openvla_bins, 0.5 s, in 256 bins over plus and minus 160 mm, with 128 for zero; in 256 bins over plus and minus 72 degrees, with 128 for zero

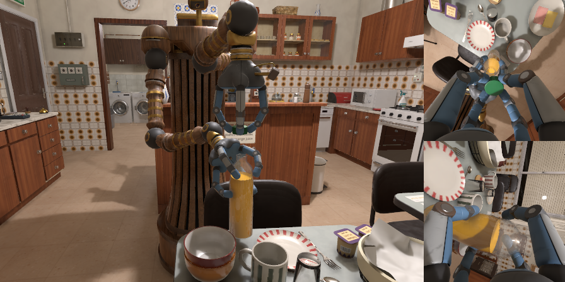R 96 118 718, 34 54 -77, -54 -56 -63, 80, tips 0 -58 178, 40 -5 174, -4 42 175, -57 -1 178. L 80 -40 686, 1 97 25, -11 25 -96, 36, tips 0 27 178, 28 -1 178, -1 -29 179, -28 -1 178. Camera 1222, 1 -97 -25

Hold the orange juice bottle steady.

131 140 131 130 128 129 85 128 128 128 128 127 128 128 128 128 129 128 128 128 128 128 128 128 128 26 128 128 128 128 128 128 128 128 128 128 128 128
